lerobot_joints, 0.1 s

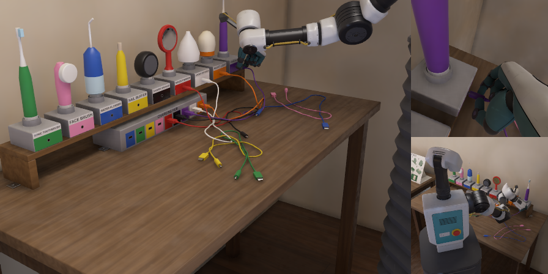R joints 21 38 57 -6 -88 129, 370 -681 93, 23 -27 -93, -76 -65 0, 0, tips 16 37 106, 18 56 109, 7 45 63, -10 43 56, -22 42 51. Torso joints 427. Base. Camera 912 932 533, -23 -90 -38, -97 25 -1
{"j1.pos": 21.3, "j2.pos": 37.9, "j3.pos": 56.6, "j4.pos": -6.4, "j5.pos": -88.2, "j6.pos": 129.4, "grip.pos": 0, "thumb_x.pos": 16.3, "thumb_y.pos": 36.9, "thumb_z.pos": 106.1, "index_x.pos": 18.4, "index_y.pos": 56.0, "index_z.pos": 109.0, "middle_x.pos": 6.6, "middle_y.pos": 44.9, "middle_z.pos": 63.0, "ring_x.pos": -10.1, "ring_y.pos": 43.1, "ring_z.pos": 55.6, "little_x.pos": -22.5, "little_y.pos": 42.2, "little_z.pos": 51.1, "t1.pos": 426.8, "forward.pos": 0.0, "left.pos": 0.0, "turn_left.pos": 0.0}

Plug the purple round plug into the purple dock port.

{"j1.pos": 22.9, "j2.pos": 37.9, "j3.pos": 54.9, "j4.pos": -7.1, "j5.pos": -87.0, "j6.pos": 129.0, "grip.pos": 0, "thumb_x.pos": 21.4, "thumb_y.pos": 63.7, "thumb_z.pos": 85.1, "index_x.pos": 25.5, "index_y.pos": 28.2, "index_z.pos": 84.8, "middle_x.pos": 6.1, "middle_y.pos": 44.9, "middle_z.pos": 62.4, "ring_x.pos": -10.3, "ring_y.pos": 42.8, "ring_z.pos": 56.1, "little_x.pos": -21.6, "little_y.pos": 42.1, "little_z.pos": 50.6, "t1.pos": 426.9, "forward.pos": 0.0, "left.pos": -0.3, "turn_left.pos": 0.0}
